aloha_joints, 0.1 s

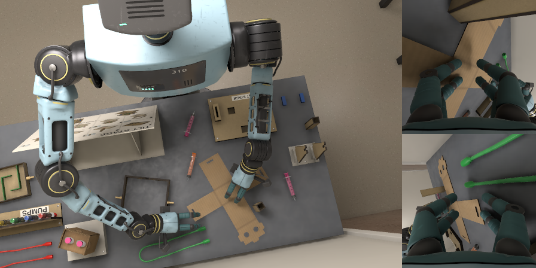R joints 64 20 -122 62 -2 27 -118, 466 11 815, 5 78 -62, -4 -62 -78, 42, tips 19 -28 131, 19 30 131, -19 30 132, -19 -28 131. L joints -25 14 -7 109 30 -46 147, 394 167 808, 53 -36 -77, 63 -44 64, 25, tips 19 21 131, 19 -20 131, -19 -20 131, -19 21 131. Torso joints 814. Base. Camera 446 43 2101, -21 3 -98, 13 99 0
[-0.431, 0.246, -0.127, 1.894, 0.516, -0.809, 2.574, 0.22, 0.019, 0.021, 0.131, 0.019, -0.020, 0.131, -0.019, -0.020, 0.131, -0.019, 0.021, 0.131, 1.120, 0.349, -2.123, 1.075, -0.033, 0.468, -2.067, 0.37, 0.019, -0.028, 0.131, 0.019, 0.030, 0.131, -0.019, 0.030, 0.132, -0.019, -0.028, 0.131, 0.814, 0.000, 0.000, 0.000]

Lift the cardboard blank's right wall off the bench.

[-0.424, 0.240, -0.134, 1.877, 0.514, -0.798, 2.570, 0.27, 0.019, 0.021, 0.132, 0.019, -0.026, 0.132, -0.019, -0.029, 0.133, -0.019, 0.021, 0.131, 1.126, 0.341, -2.125, 1.094, -0.035, 0.447, -2.057, 0.39, 0.019, -0.028, 0.131, 0.019, 0.032, 0.132, -0.019, 0.032, 0.132, -0.019, -0.028, 0.131, 0.813, 0.000, 0.000, 0.000]
